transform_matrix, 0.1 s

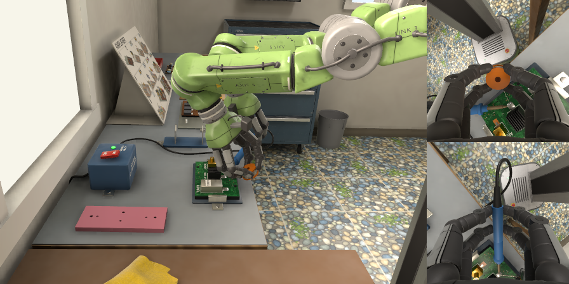R 405 42 56, -24 -22 -95, -96 19 20, 10, tips 19 -13 145, 18 13 146, -18 13 145, -18 -13 145. L 368 196 54, -50 -18 -85, 31 88 -37, 15, tips 19 15 144, 18 -16 145, -18 -15 146, -18 16 145. Base. Camera 189 892 453, 32 -85 -42, -93 -37 4
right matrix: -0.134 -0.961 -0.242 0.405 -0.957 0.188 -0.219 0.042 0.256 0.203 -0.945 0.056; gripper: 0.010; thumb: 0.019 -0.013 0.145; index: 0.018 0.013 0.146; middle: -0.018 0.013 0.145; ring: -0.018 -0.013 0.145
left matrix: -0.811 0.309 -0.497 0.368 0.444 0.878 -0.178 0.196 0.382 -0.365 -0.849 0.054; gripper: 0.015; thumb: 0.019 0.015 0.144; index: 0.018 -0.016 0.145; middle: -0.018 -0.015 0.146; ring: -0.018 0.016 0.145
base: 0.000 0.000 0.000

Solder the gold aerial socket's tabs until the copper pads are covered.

right matrix: -0.134 -0.961 -0.244 0.405 -0.956 0.190 -0.225 0.042 0.262 0.203 -0.943 0.056; gripper: 0.000; thumb: 0.019 0.024 0.119; index: 0.018 -0.040 0.095; middle: -0.018 -0.039 0.098; ring: -0.018 0.036 0.106
left matrix: -0.808 0.306 -0.503 0.367 0.444 0.878 -0.178 0.191 0.387 -0.367 -0.846 0.062; gripper: 0.000; thumb: 0.016 -0.020 0.122; index: 0.022 0.036 0.104; middle: -0.014 0.036 0.097; ring: -0.014 -0.036 0.099
